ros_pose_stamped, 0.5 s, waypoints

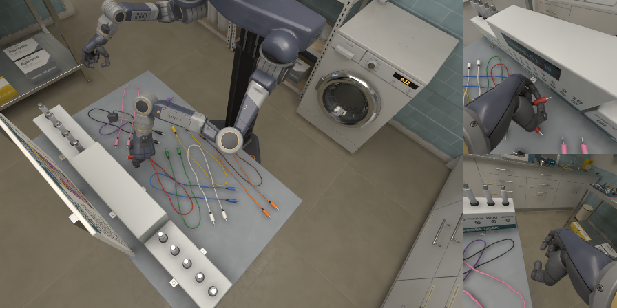R 440 -401 127, 24 34 -91, 82 -58 0, 14, tips 17 26 106, 18 67 107, 6 43 74, -10 40 66, -21 39 59. L 593 7 75, 29 -36 -89, -46 -87 20, 2, tips 18 -34 106, 18 -58 107, 6 -45 63, -10 -43 56, -22 -42 51. Base. Camera 732 521 982, -41 -26 -88, -67 73 10
right_pose: {position: {x: 0.4395, y: -0.4009, z: 0.1271}, orientation: {x: -0.867, y: -0.449, z: -0.191, w: 0.099}}
right_gripper: {position: 0.0141}
right_thumb: {thumb_x: 0.0171, thumb_y: 0.0263, thumb_z: 0.1062}
right_index: {index_x: 0.0176, index_y: 0.0672, index_z: 0.1074}
right_middle: {middle_x: 0.0060, middle_y: 0.0435, middle_z: 0.0740}
right_ring: {ring_x: -0.0100, ring_y: 0.0403, ring_z: 0.0657}
right_little: {little_x: -0.0213, little_y: 0.0388, little_z: 0.0591}
left_pose: {position: {x: 0.5929, y: 0.0072, z: 0.0753}, orientation: {x: 0.948, y: -0.211, z: 0.184, w: 0.148}}
left_gripper: {position: 0.0020}
left_thumb: {thumb_x: 0.0180, thumb_y: -0.0341, thumb_z: 0.1059}
left_index: {index_x: 0.0184, index_y: -0.0576, index_z: 0.1075}
left_middle: {middle_x: 0.0063, middle_y: -0.0447, middle_z: 0.0631}
left_ring: {ring_x: -0.0099, ring_y: -0.0431, ring_z: 0.0559}
left_little: {little_x: -0.0218, little_y: -0.0417, little_z: 0.0509}
base: {forward: 0.0000, left: 0.0000, turn_left: 0.000}

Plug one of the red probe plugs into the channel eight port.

right_pose: {position: {x: 0.4389, y: -0.4012, z: 0.1279}, orientation: {x: -0.865, y: -0.454, z: -0.190, w: 0.099}}
right_gripper: {position: 0.0142}
right_thumb: {thumb_x: 0.0171, thumb_y: 0.0262, thumb_z: 0.1062}
right_index: {index_x: 0.0176, index_y: 0.0673, index_z: 0.1073}
right_middle: {middle_x: 0.0059, middle_y: 0.0436, middle_z: 0.0740}
right_ring: {ring_x: -0.0102, ring_y: 0.0397, ring_z: 0.0657}
right_little: {little_x: -0.0208, little_y: 0.0387, little_z: 0.0600}
left_pose: {position: {x: 0.5932, y: 0.0157, z: 0.0673}, orientation: {x: 0.969, y: -0.034, z: 0.206, w: 0.133}}
left_gripper: {position: 0.0000}
left_thumb: {thumb_x: 0.0187, thumb_y: -0.0382, thumb_z: 0.1038}
left_index: {index_x: 0.0200, index_y: -0.0522, index_z: 0.1046}
left_middle: {middle_x: 0.0063, middle_y: -0.0447, middle_z: 0.0630}
left_ring: {ring_x: -0.0100, ring_y: -0.0433, ring_z: 0.0558}
left_little: {little_x: -0.0214, little_y: -0.0417, little_z: 0.0508}
base: {forward: -0.0002, left: -0.0001, turn_left: 0.000}
